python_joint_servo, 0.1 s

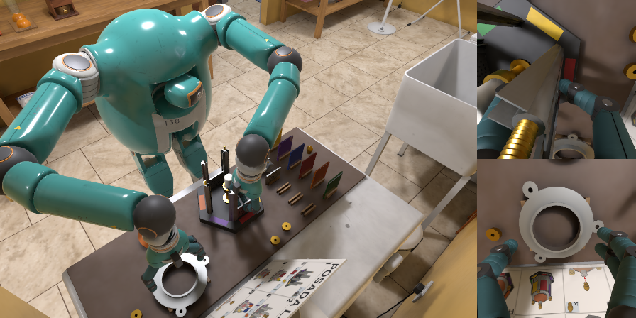R joints 86 65 -70 85 93 -87 -52, 536 -286 87, -1 1 -100, 0 100 1, 104, tips 0 -61 145, 12 60 147, -12 60 147. L joints 104 22 -83 65 -78 85 63, 494 -43 73, -11 1 -99, 99 -1 -11, 3, tips 0 11 145, 12 -9 146, -12 -9 146. Torso joints 468. Base. Camera 847 -362 777, -51 44 -74, 65 76 0
right.servo_j([1.506, 1.136, -1.229, 1.477, 1.627, -1.513, -0.903])
right.gripper.move(0.104)
right.move_thumb(0.000, -0.061, 0.145)
right.move_index(0.012, 0.060, 0.147)
right.move_middle(-0.012, 0.060, 0.147)
left.servo_j([1.814, 0.382, -1.456, 1.140, -1.356, 1.485, 1.096])
left.gripper.move(0.003)
left.move_thumb(0.000, 0.011, 0.145)
left.move_index(0.012, -0.009, 0.146)
left.move_middle(-0.012, -0.009, 0.146)
torso.move(0.468)
base.move(0.000, 0.000, 0.000)

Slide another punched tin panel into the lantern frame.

right.servo_j([1.506, 1.137, -1.229, 1.478, 1.627, -1.513, -0.902])
right.move_thumb(0.000, -0.061, 0.146)
left.servo_j([1.824, 0.388, -1.450, 1.144, -1.350, 1.495, 1.098])
left.gripper.move(0.017)
left.move_thumb(0.000, 0.018, 0.145)
left.move_index(0.012, -0.018, 0.147)
left.move_middle(-0.012, -0.017, 0.146)
